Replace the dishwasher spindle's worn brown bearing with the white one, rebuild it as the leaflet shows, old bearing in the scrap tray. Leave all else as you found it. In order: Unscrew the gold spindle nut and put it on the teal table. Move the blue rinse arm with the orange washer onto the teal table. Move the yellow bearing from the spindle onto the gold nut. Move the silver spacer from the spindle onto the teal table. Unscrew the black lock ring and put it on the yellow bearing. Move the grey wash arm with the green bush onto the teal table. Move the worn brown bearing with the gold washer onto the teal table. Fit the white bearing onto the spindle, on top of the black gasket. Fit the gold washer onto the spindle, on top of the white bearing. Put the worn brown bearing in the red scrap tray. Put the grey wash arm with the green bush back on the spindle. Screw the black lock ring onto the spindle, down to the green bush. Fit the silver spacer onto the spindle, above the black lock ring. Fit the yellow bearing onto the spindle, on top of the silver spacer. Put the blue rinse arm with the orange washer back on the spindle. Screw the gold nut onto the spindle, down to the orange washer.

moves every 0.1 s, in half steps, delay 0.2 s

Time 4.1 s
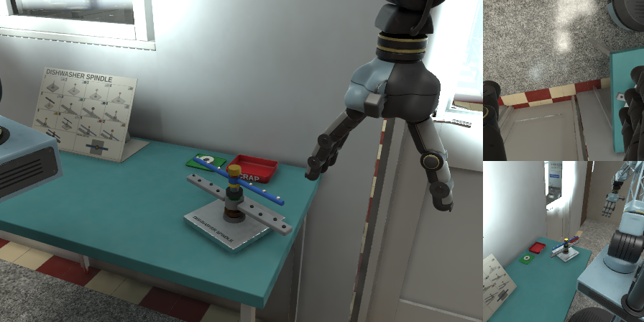C527 R551573382500600500418500558152t500408676i530590678m500590678r470590678e448452384

Re487532505
Re487534505
R500500500e487536505
Re489536506
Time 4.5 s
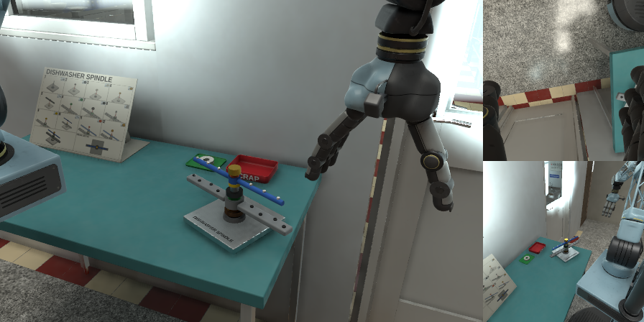C527 R551573382500600500418500558152t500408676i530590678m500590678r470590678e445458385

R500502500e490532504
Re492528503
Re493524501
Re495522502
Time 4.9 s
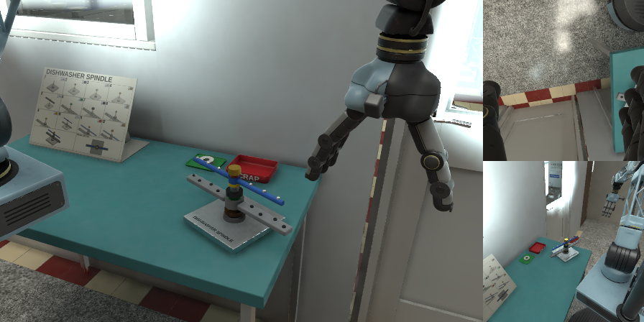C527 R551573382500600500418500558152t500408676i530590678m500590678r470590678e442465386

Re495520502
Re497518503
hold
Re497512501
